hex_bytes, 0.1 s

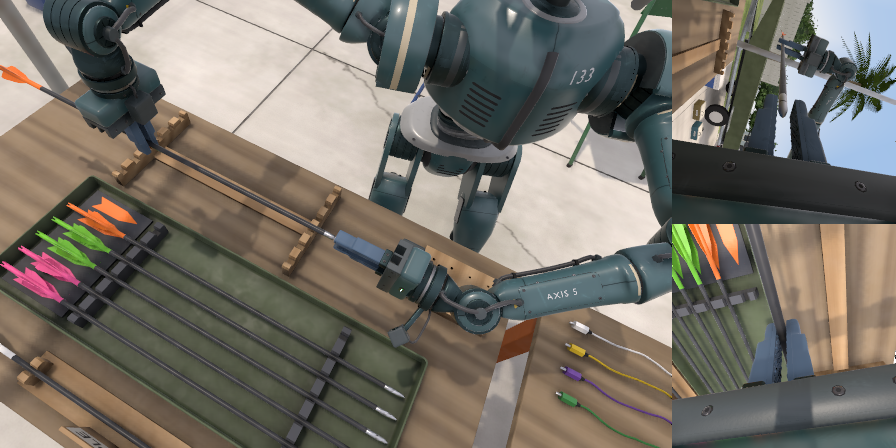R -276 501 427, 1 100 -1, 47 0 88, 7. L 55 495 251, -89 0 46, -6 -99 -11, 15. Base. Camera 1517, 8 87 49, 100 -9 0

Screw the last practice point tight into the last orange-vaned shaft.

800800800800800800FFE8008008008008027ADFB9800800800
